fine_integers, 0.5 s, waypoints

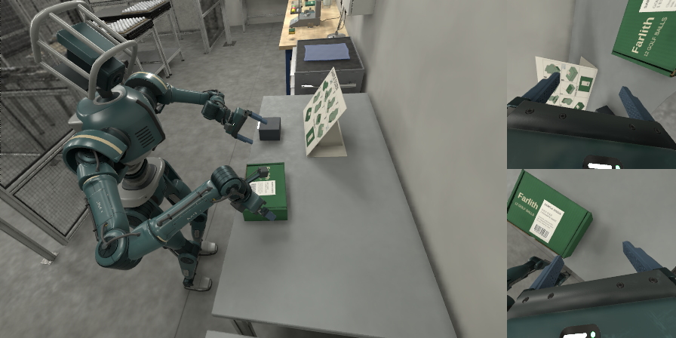R 534 -280 1078, 29 29 -91, 71 -71 0, 110. L 517 89 1101, 81 2 -58, -58 1 -81, 110. Base. Camera 610 -747 1701, -11 71 -69, 99 5 -11
53374,-27957,107810,-26970,-11172,-5838,11000,51710,8896,110142,-16382,16446,-8251,11000,0,0,0

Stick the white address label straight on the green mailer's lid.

done
